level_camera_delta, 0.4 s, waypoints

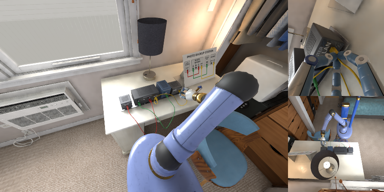R 324 599 570, -29 55 78, 20 84 -51, 4, tips 0 -6 144, 9 7 146, -9 8 146. Base. Camera 654, 0 75 66, 100 0 0

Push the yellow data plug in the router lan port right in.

R499500498501500500518t500486503i508503501m492502500 B500500500
